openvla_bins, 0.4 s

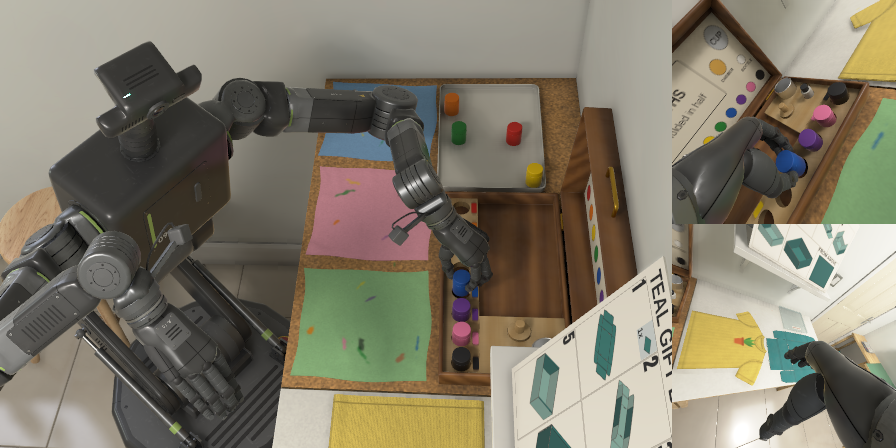R -184 213 1240, 8 63 77, 77 45 -45, 96, tips 15 -12 123, 21 106 124, 4 106 125, -13 107 122, -28 104 102. L 239 103 1671, 8 64 77, -83 -38 40, 26, tips 15 -24 125, 24 -65 126, 6 -66 125, -10 -43 56, -22 -42 50. Base. Camera 1433, -8 -64 -77

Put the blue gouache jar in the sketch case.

128 128 128 128 128 128 255 128 128 128 128 128 128 128 128 128 128 128 128 128 128 128 128 130 131 128 128 128 31 128 128 128 128 128 128 128 128 128 128 128 128 128 128 128 128 128 128
